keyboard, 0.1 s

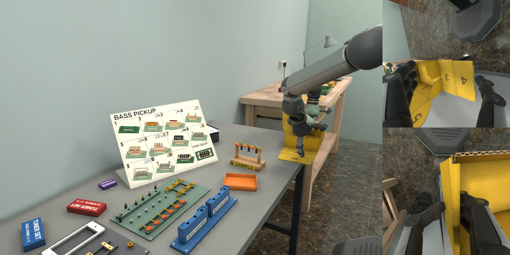R 622 490 1378, -11 98 -18, -52 -21 -83, 4, tips 0 -9 142, 23 12 146, 0 12 146, -23 12 146. L 473 410 1041, 50 75 42, -57 66 -49, 119, tips 0 69 145, 23 -67 147, 0 -68 147, -23 -68 147. Base. Camera 516, -1 31 95, 100 4 0

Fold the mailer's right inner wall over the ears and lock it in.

R> x4 L> a1 f5 s2 i1 q4 l1 x5 thumb 0 -1 0 index 0 2 0 middle 0 1 0 ring 0 2 0
